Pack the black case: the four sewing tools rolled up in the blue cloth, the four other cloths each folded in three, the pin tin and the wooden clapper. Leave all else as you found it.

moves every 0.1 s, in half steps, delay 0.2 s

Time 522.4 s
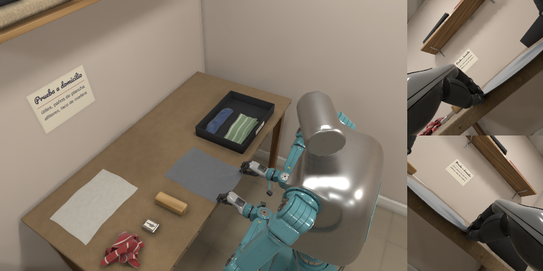C542 R533797505437564543447423536000t515538626i521551626m503549625e617764532 L503797462437564543553577463000t516461625i522449626m504447626e513769369

R491476506 L492476504
R491472506e491488511 L489472505
R490468508 L488468507
R489468509 L487466508
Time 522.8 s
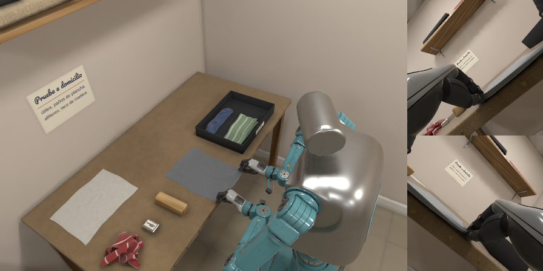C542 R531793506437564543447424537000t515538626i521551626m503549625e617763533 L502793463437564543553577463000t516459625i523449626m504450625e512768369

R486464510 L486464510
R482460512 L482460512e480486508
R478458514 L477458516e478482512
R475454517 L473454518e478482512
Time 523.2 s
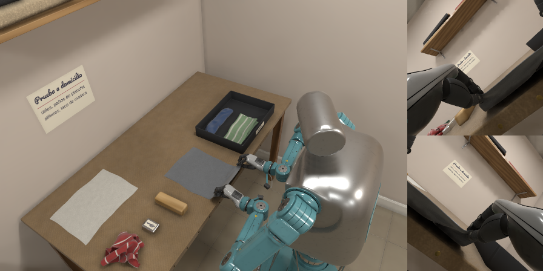C542 R529786508437564543447424537000t515538626i521551626m503549625e615760535 L499786465437564543553576463000t516459625i523449626m504451625e510766369

R470452521 L472452520e480484513
R467448521 L470448521e477482513
R466446523 L466446523e475480517
R466444523 L466444523e476478518
